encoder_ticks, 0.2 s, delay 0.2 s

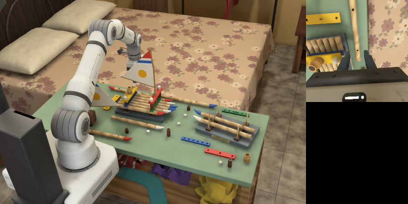R joints -12 57 70 -1 55 -82, 714 140 107, -3 -1 -100, 100 9 -3, 37. Torso joints 567. Camera -648 -779 1154, 69 42 -59, 48 -87 -6
1908,2698,2842,2042,2670,1110,37,567

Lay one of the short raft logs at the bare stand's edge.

1858,2743,2839,2049,2607,1152,37,568
